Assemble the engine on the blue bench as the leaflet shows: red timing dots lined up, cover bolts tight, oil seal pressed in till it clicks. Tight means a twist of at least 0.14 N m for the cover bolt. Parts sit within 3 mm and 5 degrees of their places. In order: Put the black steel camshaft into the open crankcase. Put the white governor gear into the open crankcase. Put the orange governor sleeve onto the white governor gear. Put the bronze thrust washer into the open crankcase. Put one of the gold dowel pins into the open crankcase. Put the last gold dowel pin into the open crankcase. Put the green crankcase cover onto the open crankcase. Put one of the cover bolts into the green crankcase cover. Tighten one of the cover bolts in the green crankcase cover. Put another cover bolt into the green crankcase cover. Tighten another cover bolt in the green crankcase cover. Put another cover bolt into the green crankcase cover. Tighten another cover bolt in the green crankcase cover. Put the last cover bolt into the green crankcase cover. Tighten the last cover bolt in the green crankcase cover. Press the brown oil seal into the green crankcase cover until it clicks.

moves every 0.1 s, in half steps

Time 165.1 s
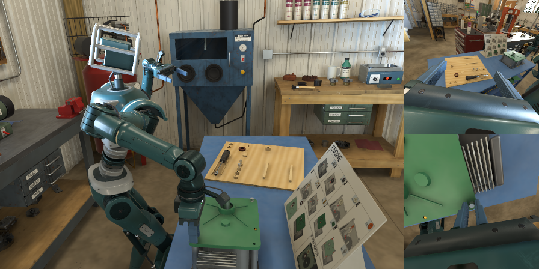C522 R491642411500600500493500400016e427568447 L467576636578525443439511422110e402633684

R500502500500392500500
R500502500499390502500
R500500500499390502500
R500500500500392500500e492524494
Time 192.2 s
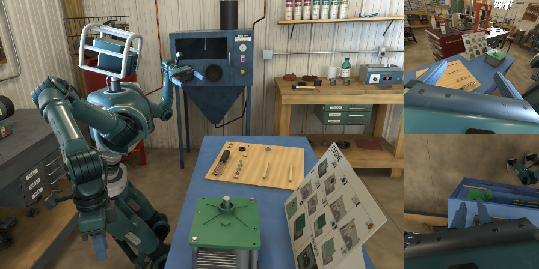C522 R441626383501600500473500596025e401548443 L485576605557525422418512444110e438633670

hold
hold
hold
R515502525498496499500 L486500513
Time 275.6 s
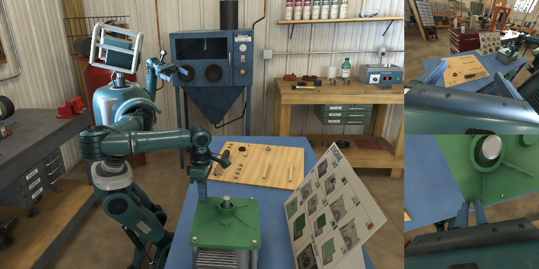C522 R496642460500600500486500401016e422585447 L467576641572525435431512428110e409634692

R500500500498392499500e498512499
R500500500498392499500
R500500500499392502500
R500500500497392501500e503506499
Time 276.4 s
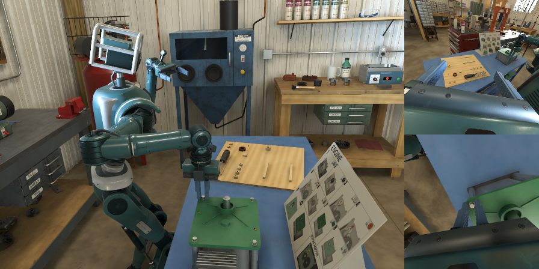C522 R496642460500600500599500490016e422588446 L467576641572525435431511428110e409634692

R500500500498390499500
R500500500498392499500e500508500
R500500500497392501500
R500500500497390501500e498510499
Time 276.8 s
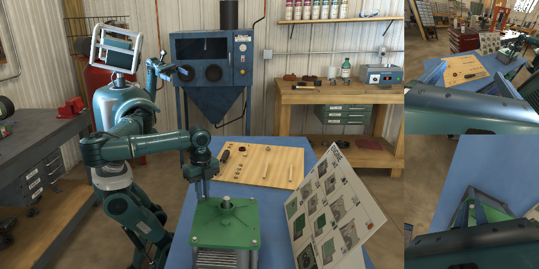C522 R496642460501600500576500565016e422590446 L467576641572525435431512428110e409634692

R500500500499390502500
R500500500500400500500
R500500500500436500500e503506499
hold
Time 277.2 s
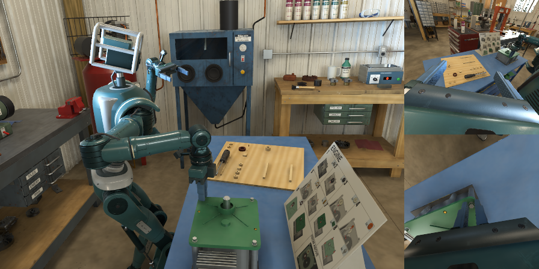C522 R496642460500600501527499596016e422591446 L467576642572525435431512428110e409634692

hold
hold
R500500500500500500484
hold
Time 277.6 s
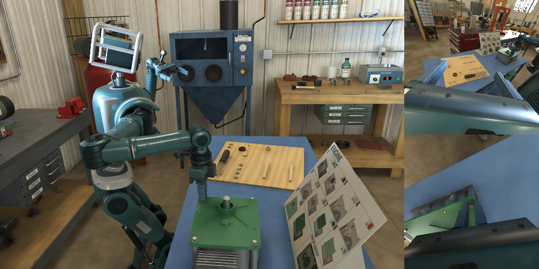C522 R496642460500600501527499596011e422592446 L467576641572525435431512428110e409634692

hold
hold
R500500500500508500500
R500500500500544500500
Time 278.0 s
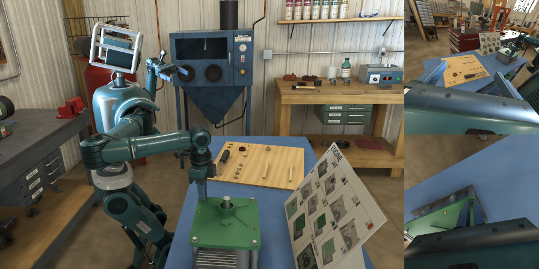C522 R496642460500600501533499594009e422592446 L467576641572525435431512428110e409634692

R500500500500584500500
R500500500502604501500e500496500
R500500500503608499500
R500500500503608499500e497500501
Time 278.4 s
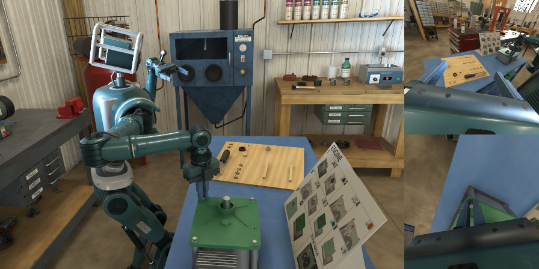C522 R496642460500600501589499546009e422590446 L467576641572525435431512428110e409634692

R500500500500608500500
R500500500502608501500
R498500499503608499500e499494502
R498500499501608498500
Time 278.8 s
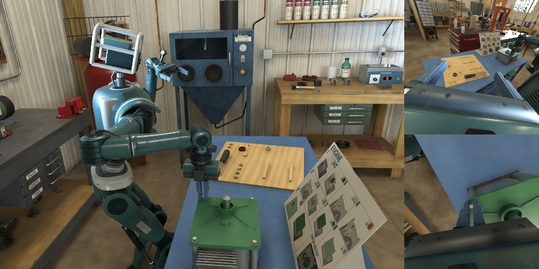C522 R496642460501600501595500469009e422589446 L467576642572525435431512428110e409634692

R498500499500606500500e497494501
R498500499502606501500
R497500501502608501500e500496500
R497500501502608501500
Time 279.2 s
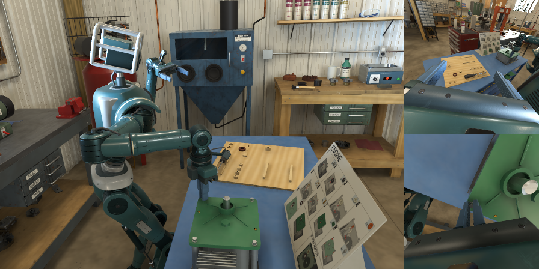C522 R496642460501600500544500410009e422587446 L467576641572525435431511428110e409634692

R497500501502608501500
R497500501502608501500e497494501
R497500501502608501500
R496500502503608499500
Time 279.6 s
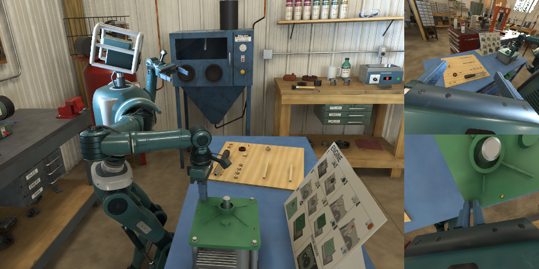C522 R496642460501600500467500406009e422585447 L467576641572525435431512428110e409634692

R496500502503608499500e496490502
R496500502503608502500
R496500502503608502500e502492501
R498500503502606501500
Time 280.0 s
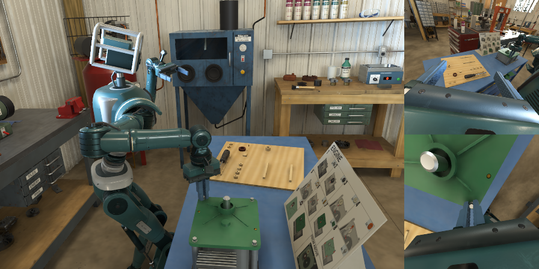C522 R496642460501600500409500458009e422583447 L467576641572525435431512428110e409634692

R498500503503606499500e499492502
R498500503503608499500
R498500503503600499500
R498500503503564499500e499496502
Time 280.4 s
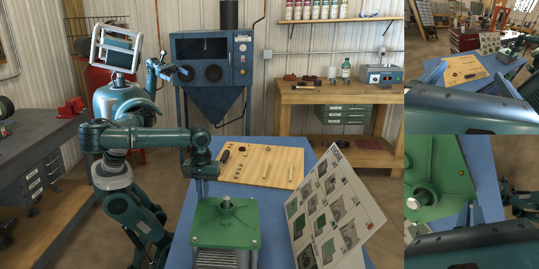C522 R496642460501600500404501529009e422580447 L467576641572525435431512428110e409634692

R499500502502526501500
R499500502502506501500
hold
R499500502500500500510
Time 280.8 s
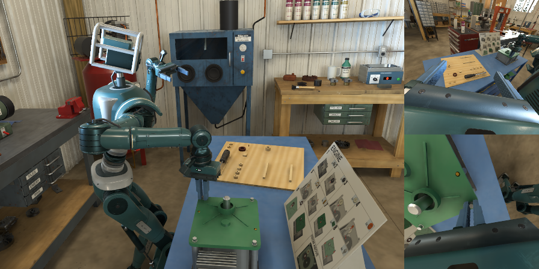C522 R496642460500600500406500534010e422580447 L467576641572525435431512428110e409634692

R499500502500500500509
hold
hold
R501496503
R505478511
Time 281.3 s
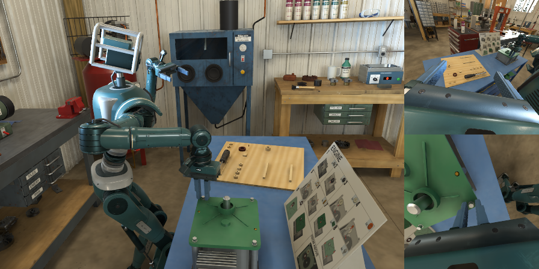C522 R496642460500600500406500534018e422580447 L467576641572525435431512428110e409634692

R513460524499498497504
R530462552496490495500
R549476577492484490503e560508491
R562488589489478485500e576516489
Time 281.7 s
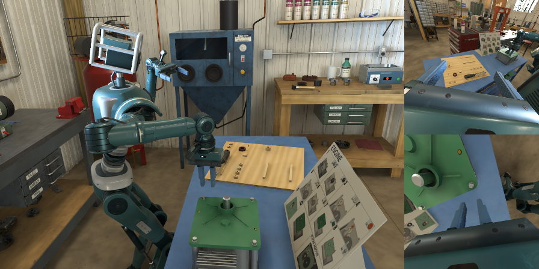C522 R502635471504600497404505528025e429580446 L467576641572525435431512428110e409634692

R568492591488476482503e588520493
R569496589488476479500e590520497
R572498586490476476503e594528504
R573500587492474477500
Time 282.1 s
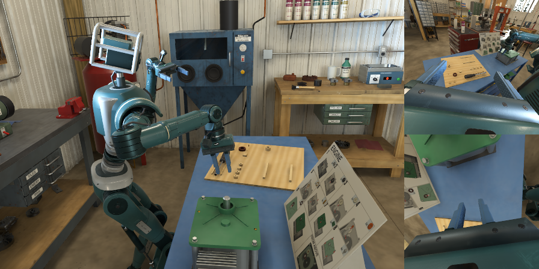C522 R517634490521597490403522510031e449585446 L467576642572525435431512428110e409634692

R571500591493472478504
R568502591495470482500
R566502592499470487503
R563504595502470494500
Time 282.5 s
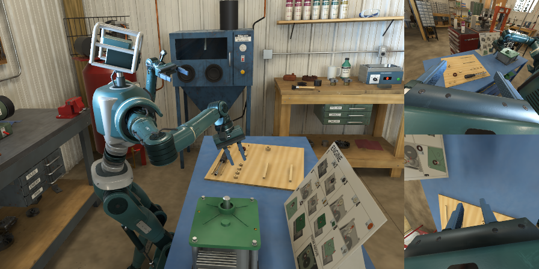C522 R532634509535594493407534488038e470593452 L467576641572525435431512428110e409634692

R560506595502470497503
R557508598501470498500
R553508600501470498503
R546510605502470497500
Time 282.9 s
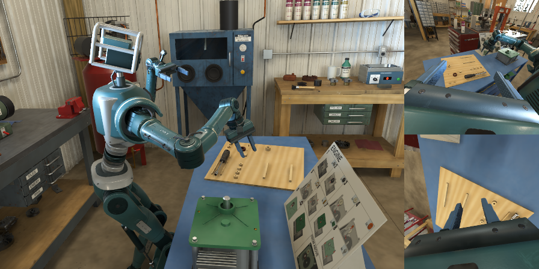C522 R544636530536593502412535468044e490602465 L467576641572525435431512428110e409634692

R539512605502470497503
R531514607502470497500
R523514608501470498503
R511518610498470503500
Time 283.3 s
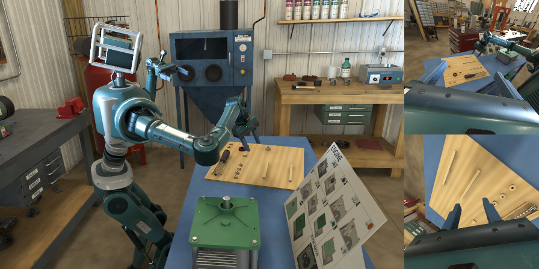C522 R551639554536593511422536449050e502608481 L467576641572525435431512428110e409634692

R501520610496470509500
R493522609493472514500
R488524606489474519500e536498603
R482528604487474523500
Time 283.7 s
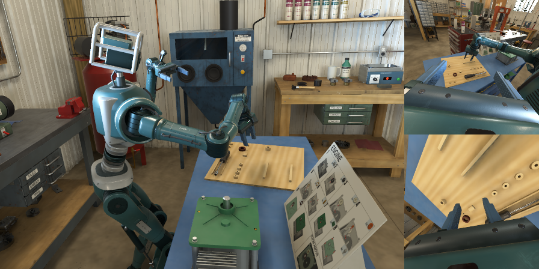C522 R550644577523597512431525432050e511610503 L467576641572525435432512428110e409634692

R479528600487476523500
R479532600487476523500
R482536600486478520500
R492544596488482514500
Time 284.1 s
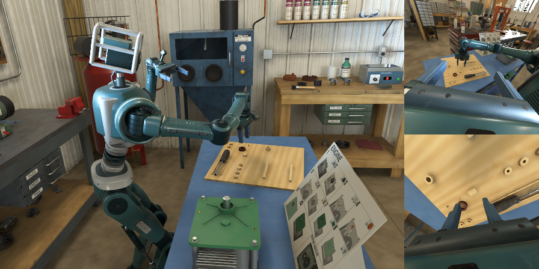C522 R546650599505600504442506419050e513609529 L467576641572525435431512428110e409634692

R499552589492486509500
R504556561498492503500
R506552533
R506532512
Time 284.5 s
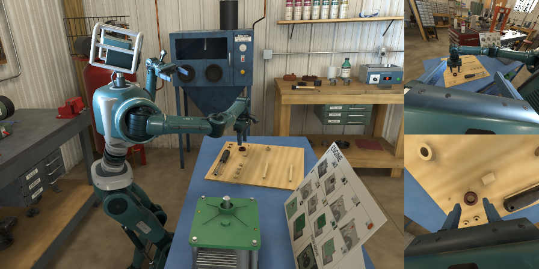C522 R546661612500600500447500415050e509611546 L467576642572525435431512428110e409634692

R502512504
hold
R501502498500500500500
R501500498
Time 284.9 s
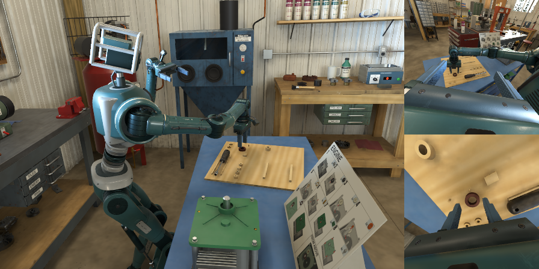C522 R546663613501600500447501415050e509611547 L467576641572525435431512428110e409634692

hold
hold
hold
R498512499
R498524499
